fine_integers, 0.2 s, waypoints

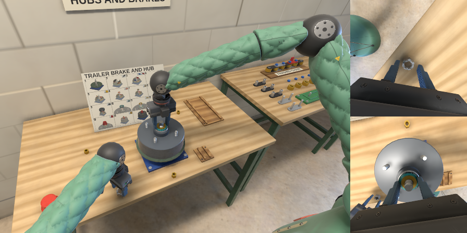R 678 240 171, 0 0 -100, 6 -100 0, 47. L 525 465 31, 0 0 -100, 85 52 0, 46. Base. Camera 98 456 757, 68 -33 -66, -39 -92 6
67833,23997,17100,31399,922,-19,4666,52452,46501,3093,-15404,-27376,31,4622,0,0,0

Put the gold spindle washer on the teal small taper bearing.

67825,23984,17039,31391,916,-1,5380,52403,46461,1811,-15554,-27291,55,4622,-3,1,1
